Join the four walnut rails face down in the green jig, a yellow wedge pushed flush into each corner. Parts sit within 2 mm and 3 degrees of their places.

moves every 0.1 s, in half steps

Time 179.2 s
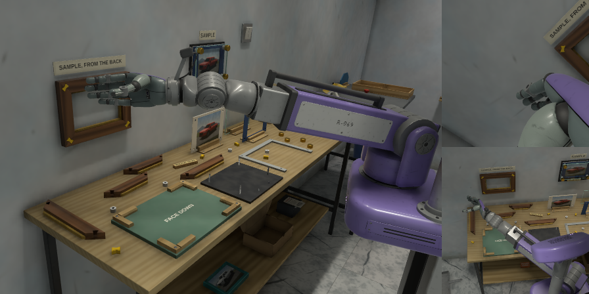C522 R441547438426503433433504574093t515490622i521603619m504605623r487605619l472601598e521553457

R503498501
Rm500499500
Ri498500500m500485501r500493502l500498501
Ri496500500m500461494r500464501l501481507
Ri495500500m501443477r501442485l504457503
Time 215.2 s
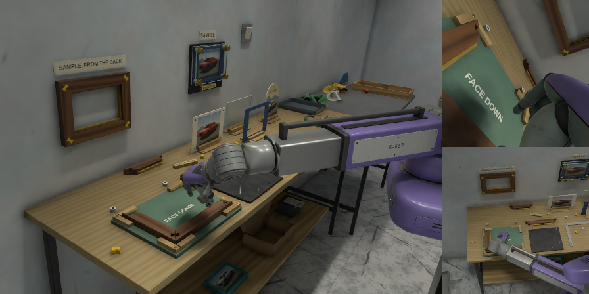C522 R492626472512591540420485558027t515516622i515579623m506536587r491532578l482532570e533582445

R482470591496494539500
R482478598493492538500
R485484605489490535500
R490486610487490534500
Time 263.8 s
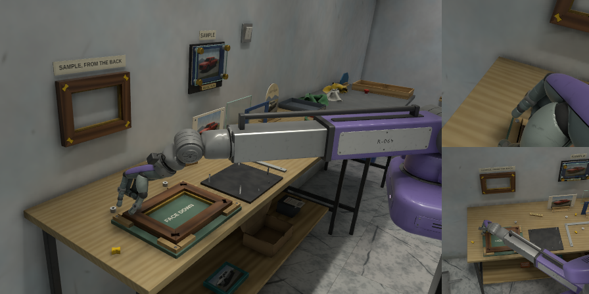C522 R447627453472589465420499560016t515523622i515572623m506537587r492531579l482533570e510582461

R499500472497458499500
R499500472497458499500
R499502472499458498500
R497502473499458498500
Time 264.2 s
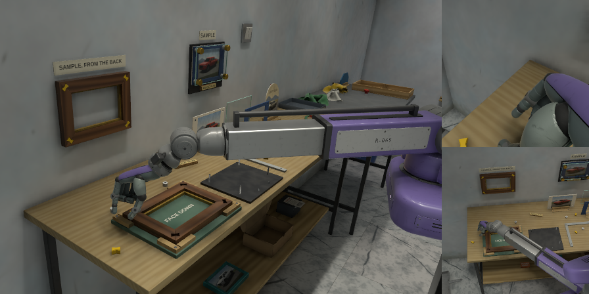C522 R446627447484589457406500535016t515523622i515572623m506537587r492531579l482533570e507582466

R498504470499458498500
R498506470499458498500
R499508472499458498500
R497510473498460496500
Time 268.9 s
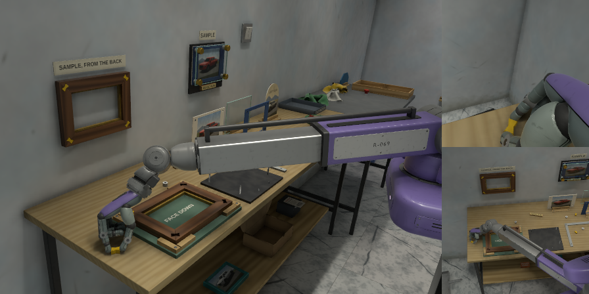C522 R446641431513589456402504478002t515534622i515566623m507536586r491531577l482532569e491594466

Rt500505498i501494499m500498496r500499496
Rt500505499i501492499m500498496r500499496l501499496
R501496502m500498496r500499496l501499496
R501488502m500499496r500499496l501500496
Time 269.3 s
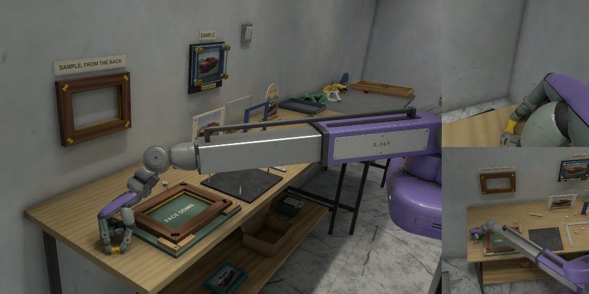C522 R446641431513589456402504478000t515533622i516564622m507533580r492530573l483531563e491594466

R503480501t500508498i501492499m500499496r500499496l501500497
R503466501498502501500i501494499m500499496r500499496l501500497
R505452502t501510497m500499496r500499496
R521442508500502500500
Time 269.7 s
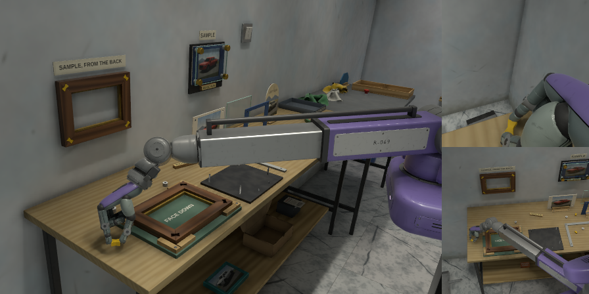C522 R446634431513589455402504479000t515533622i516563622m507532575r492529569l484531559e491589466

R541440514500504500500m500500498r500500496
R567452523
R587472527500504500500m500501498
R595488528
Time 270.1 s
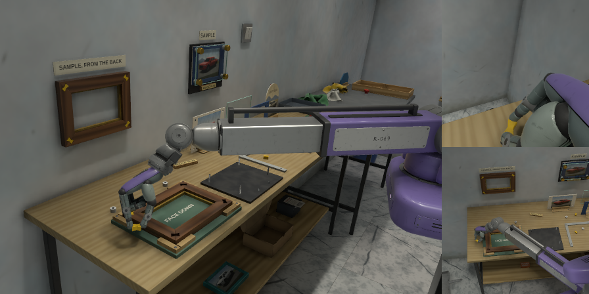C522 R458626435512589455402504482000t515533622i516563622m507532574r492529567l484531559e504581469

R597496527
R586504525500500500500
R573510522
R555514515
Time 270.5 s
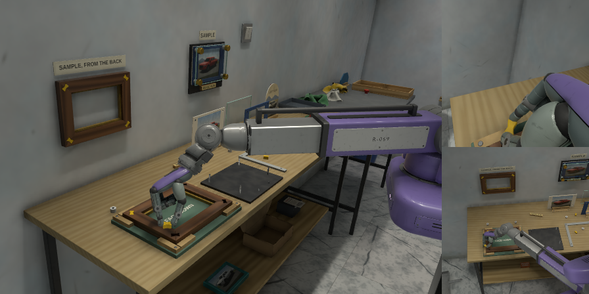C522 R477627440511589455402503483000t515533622i516563622m507533573r492529567l484531559e522582473

R540518511499500498500
R523518507
R511514504
hold
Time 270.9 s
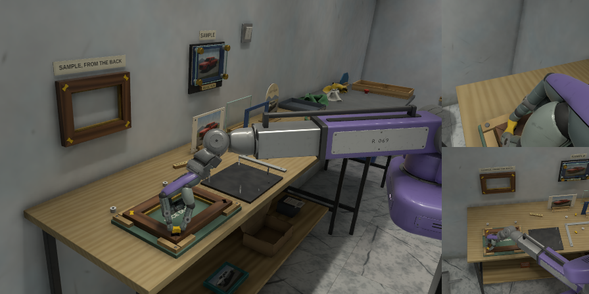C522 R481631441511589455402504483000t515533622i516563622m507533573r492529567l484531559e527585475

hold
hold
R501500502500502500500
R501502502500504500500
R499502503500506500500
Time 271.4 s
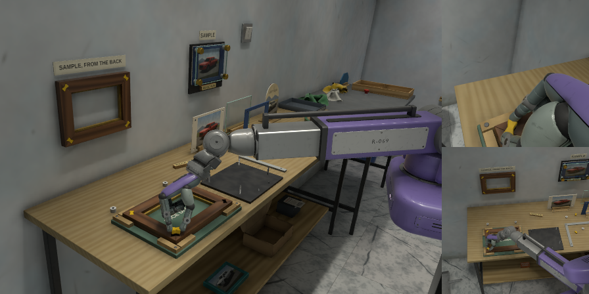C522 R480632441511589455401504484000t515533622i516563622m507533573r492529567l484531559e527585474

R499502503t503510497i500495499
R501504502
R503504501
R503504501
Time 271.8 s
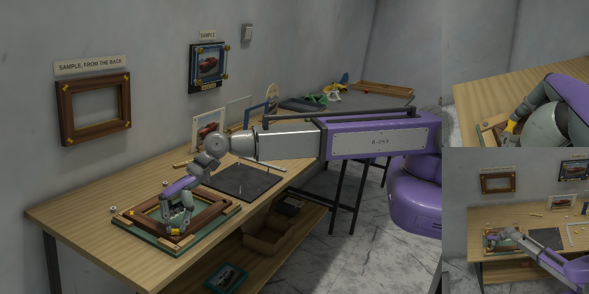C522 R480633442510589455401504486000t516533622i516564622m507533573r492529567l484531559e527586474

R503504501
Rt501509497
R500502500
R500502500
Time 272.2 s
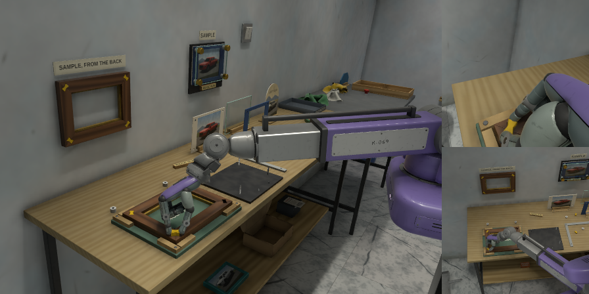C522 R480634441510589455401504486000t516533622i516564622m507533573r492529567l484531559e527587474

R503504501
R503498501
Rt500508498
hold
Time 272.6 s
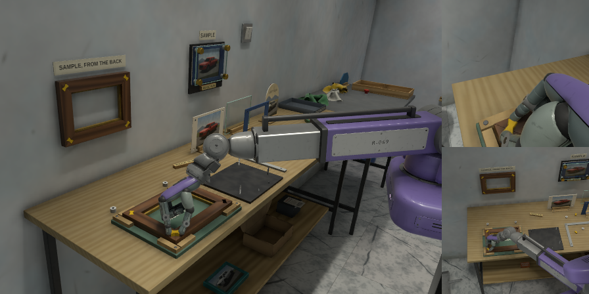C522 R480634441510589455401504486000t516534622i515564622m507533573r492529567l484531559e527587474

hold
hold
hold
Rt500506498i501495499
Rt500502500i500498500r500500499l500500501
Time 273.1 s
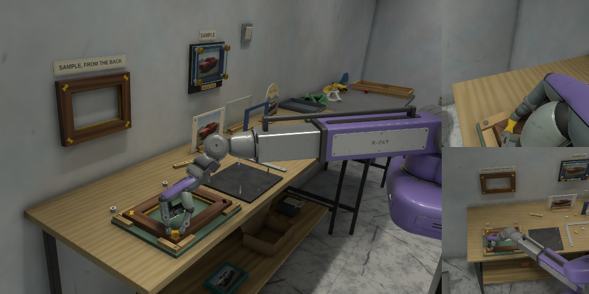C522 R480634441510589455401504486000t516534622i515565623m507533573r492529567l484531559e527587474

Rt500499500i499500500r500500499l500500499
Ri500501500r499500500l501500500
R501496502t500499500r499500500l501500500
Rt500499500i500501500r501500500l500500501
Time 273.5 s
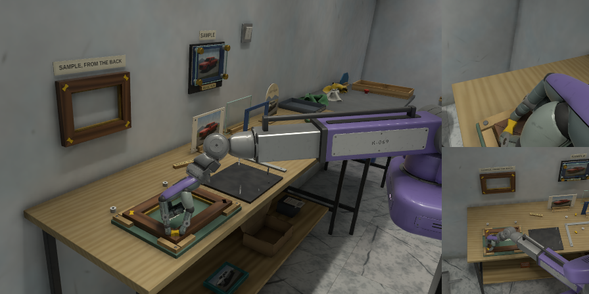C522 R480633441510589455401504486002t516532623i515566623m507533573r492529567l483530558e527587474

R503494501t500497500i500503500r501500500
R503496501t500492499i500506500m500501503r500501503l500500502
Rt499491499i499507500r499500504l500501505
Ri499504500m500500507r499500505l500500504
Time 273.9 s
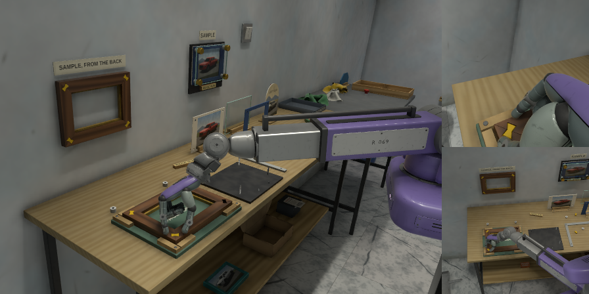C522 R480633441510589455401504486012t516526622i515571623m507534575r492529570l483531561e527587474

Ri500501500m500501506r500500505l499501508
R496494502499500503500r500501503
R488488499499502507500m500501503r500501503l500501505
R479488498499502512500m500501503
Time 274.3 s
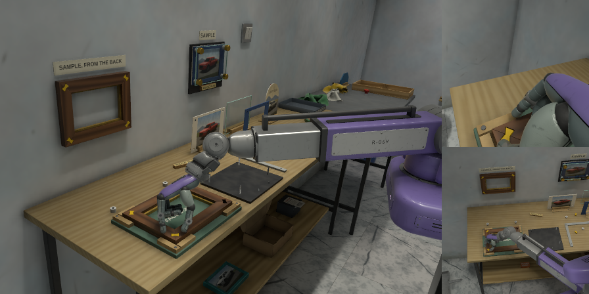C522 R478632441507589454401501486016t515523622i515572623m507534582r492530576l482531568e527587474

R478494499499500513500m499501503r500501502l500501502
R480502500499500512500m499501503l500501502
R489506500m500501503l500501502
R498508501499500503500m500501503
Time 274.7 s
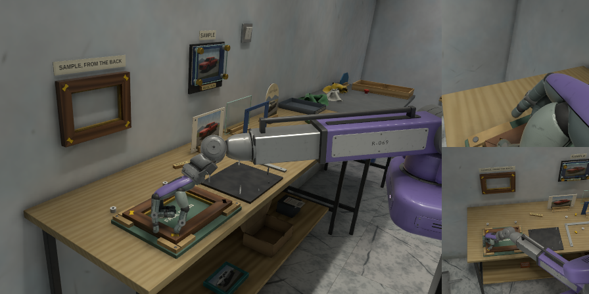C522 R475633441502589454401495486017t515523622i515572623m506535585r492531578l482532570e526588474

R503508501
R503506501
R500502500t499500501
R500498500
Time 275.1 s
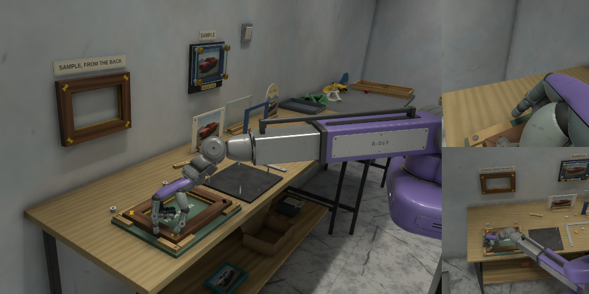C522 R474633441502589454401495486016t517524622i515572623m506536587r492531578l482532570e525589474

R502492499t498499501
R503492501t497499500
hold
Rt499500500
Rt501500500
hold
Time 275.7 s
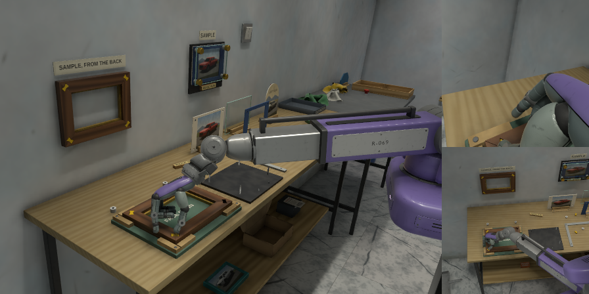C522 R475633441502589454401495486017t514523622i515572623m506536587r492531578l482532570e526589474

R503494501
R504482505
R508470512
R518466531500502500500
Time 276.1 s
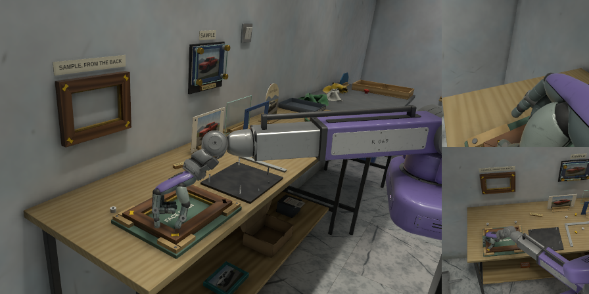C522 R475630442502589454401495486017t515523622i515572623m506536587r492531578l482532570e526586475

R531468554500504500500
R543472577502504499500
R552476593501506497500
R556484600501506497500
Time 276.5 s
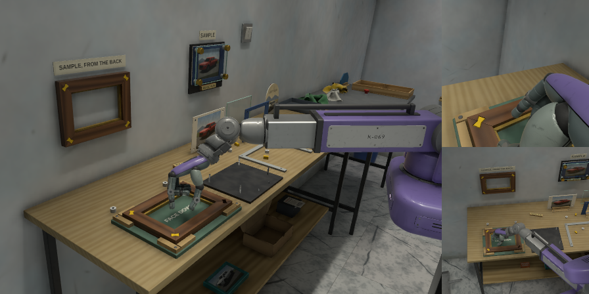C522 R484624458501589454401496490017t515523622i515572623m506536587r492531578l482532570e535581486

R556488602501506497500
R556492602501506497500
R555494600501506497500
R556494602501506497500
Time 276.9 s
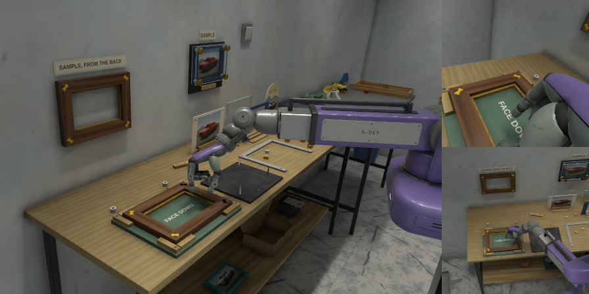C522 R495623478500589454400497494017t515523622i515572623m506536587r492531578l482532570e546580501

R556494602502506499500
R556496602502506499500
R556498602501506497500
R555498600501504497500
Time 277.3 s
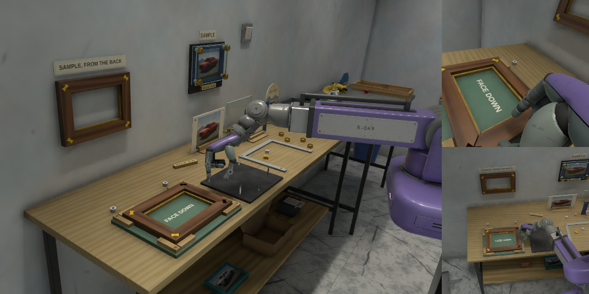C522 R506622499498589455400498499017t515523622i515572623m506536587r492531578l482532570e558579516

R556498602501506497500
R556500602501506497500
R557500604501506497500
R554500603503506497500
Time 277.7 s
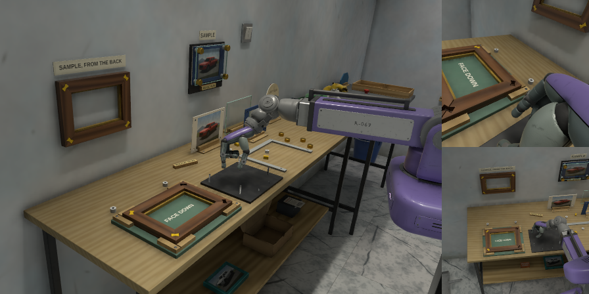C522 R516622517498589455400498503017t515523622i515572623m506536587r492531578l482532570e568579531

R554502603503506497500
R554502603501506497500
R556504602501506497500
R555504600501506497500
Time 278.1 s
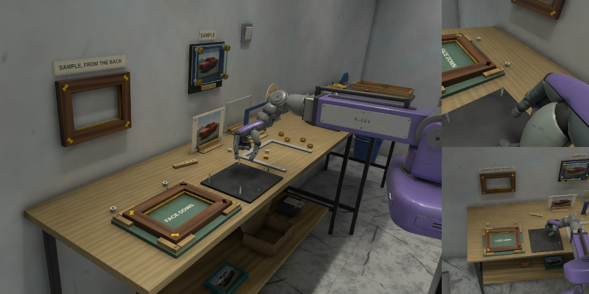C522 R529623539497590456400500508017t515523622i515572623m506536587r492531578l482532570e577579546

R554504603503506497500
R554506603
R554506603501504497500
R555508600501506497500
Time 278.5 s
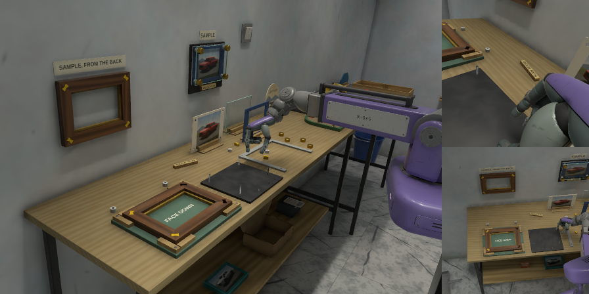C522 R540624560496590456401501511017t515523622i515572623m506536587r492531578l482532570e586579562

R556510602501508497500
R554512601501506497500
R553516599501506497500
R548520588
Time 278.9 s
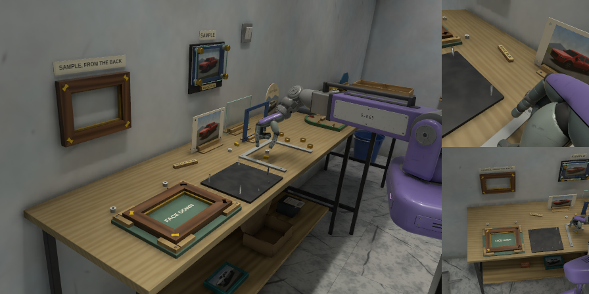C522 R551627580495590457401502516017t515523622i515572623m506536587r492531578l482532570e595581578

R540522570501504497500
R527526551
R516528532502502499500
R509526516
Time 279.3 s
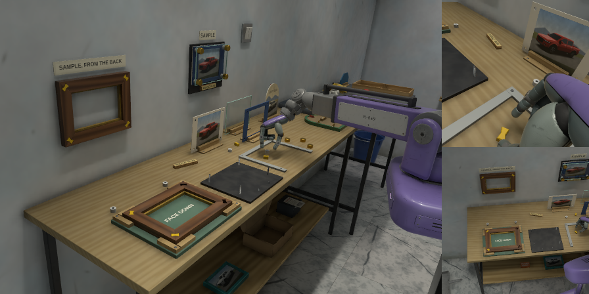C522 R556633590495590457402503518017t515523622i515572623m506536587r492531578l482532570e599585588

R504520505
hold
R500502500
hold
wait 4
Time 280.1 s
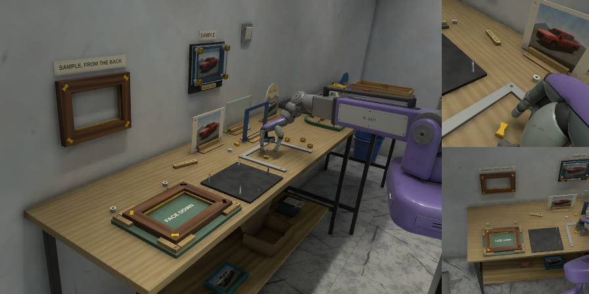C522 R557635590495590457402503518017t515523622i515572623m506536587r492531578l482532570e599587588

R499500498
hold
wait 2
R501500497
R498504495
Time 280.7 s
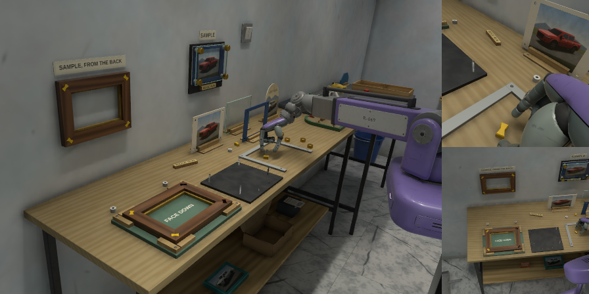C522 R556635590495590457402503518017t515523622i515572623m506536587r492531578l482532570e599588588

R497506493
R496508491499502498500
R497508493
R498506495
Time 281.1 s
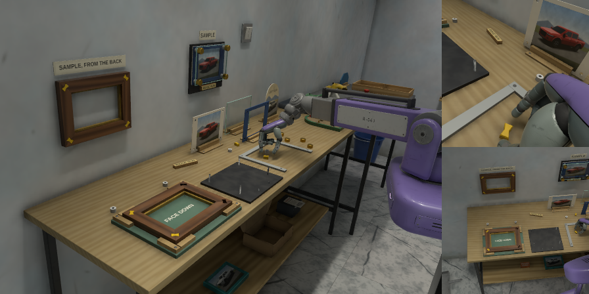C522 R555637588495590457402504518017t515523622i515572623m506536587r492531578l482532570e598589586

R498506496
R498506495
R498508496
R499506498
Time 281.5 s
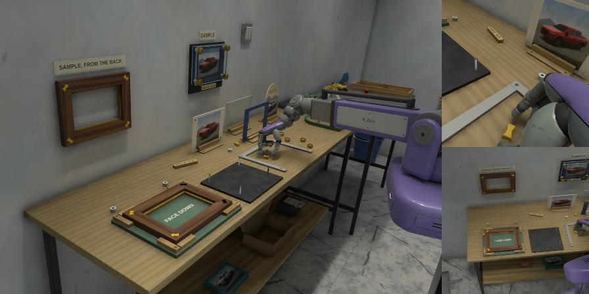C522 R555638587495590457402504519017t515523622i515572623m506536587r492531578l482532570e598590586

R500506500
R499508498
R502510499
R502510499
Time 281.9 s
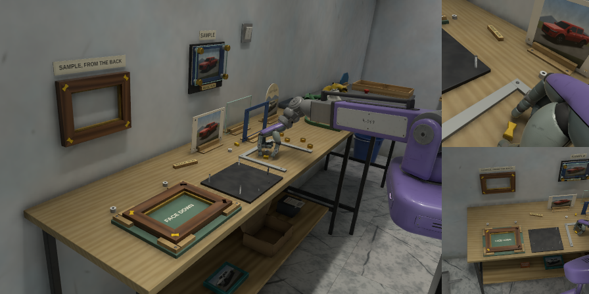C522 R555640587495590457402504518017t515523622i515572623m506536587r492531578l482532570e598592586

R500510500
R500508500
R500504500
R500498500i500502500
Rt500505499i500498500m500500499
